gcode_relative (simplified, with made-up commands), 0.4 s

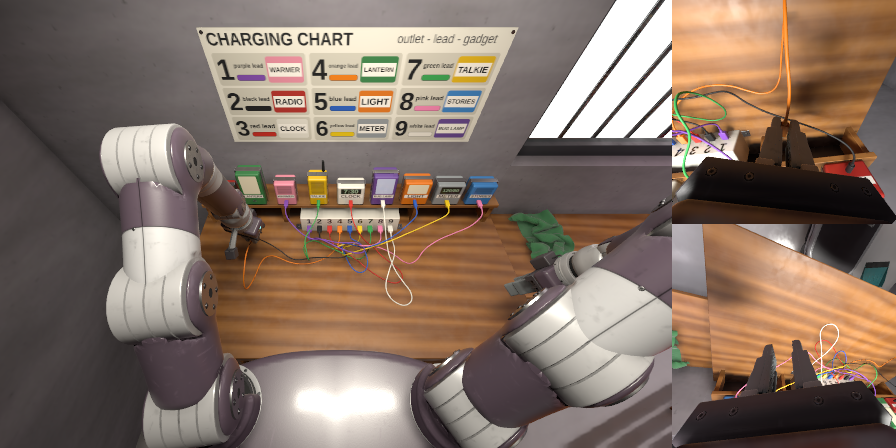R 297 -419 1027, 23 21 -95, -48 87 7, 25. L 490 246 951, 28 4 -96, 26 96 12, 12. Base. Head 0 52. Camera 18 -1 1619, 61 0 -79, 0 -100 0

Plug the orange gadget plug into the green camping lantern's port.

T2 G91 G1 X70.2 Y16.9 Z9.6 A-6.6 B-3.4 C12.0 S0.4
